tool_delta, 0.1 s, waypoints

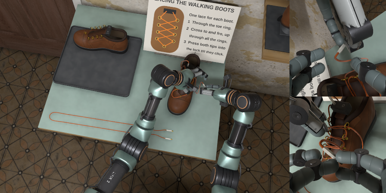R 269 1199 505, -52 68 52, 85 45 27, 0, tips 0 -8 129, 12 6 130, -12 4 129. L 242 1168 522, 70 68 20, -46 65 -61, 36, tips 0 27 145, 12 -26 147, -12 -26 147. Base. Camera 2144, 1 93 36, 100 -1 0

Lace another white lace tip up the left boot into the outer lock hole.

R500499500500500500500t500501499i500497498m500500499 L501501506500500501499t500500500i500500500m500500500 B500500500
